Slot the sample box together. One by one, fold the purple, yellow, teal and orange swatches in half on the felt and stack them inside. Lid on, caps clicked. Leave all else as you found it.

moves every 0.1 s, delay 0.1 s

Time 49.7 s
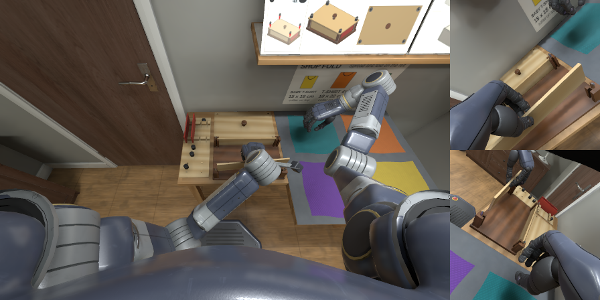C560 R592641353499600500400499501015t515532624i521562625m503562625r487562622l473564609e583605293 L528645316499600501491501400000t516460625i522444626m505446625r488449621l473449609e468630250 E500560

hold
L499500498m500506497
L499500498500502500500
L498501498500504500500
L497501498501504499500
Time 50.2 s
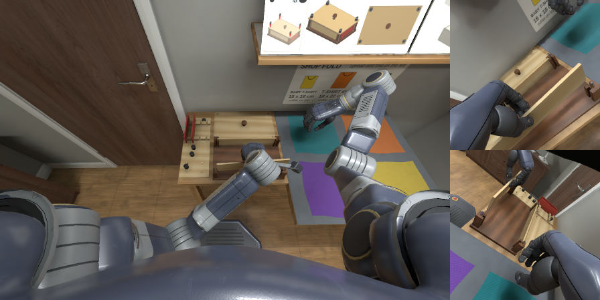C560 R592641353499600500400499501015t515532624i521562625m503562625r487562622l473564609e583605293 L528645316499600500489500401000t516460625i521444626m505446625r488449622l473449609e467631250 E500560

L498503498501504499500
L499505498501503500500
L499506499
L499508499
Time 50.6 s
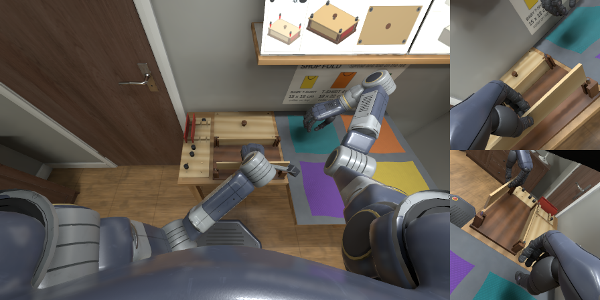C560 R592641353499600500400500501015t515532624i521562625m503562625r487562622l473564609e583605293 L527647316500600502484502401000t516460625i521444626m505446625r488449622l473449609e465631249 E500560

L499507499
L498505499
L499502499
L499501499
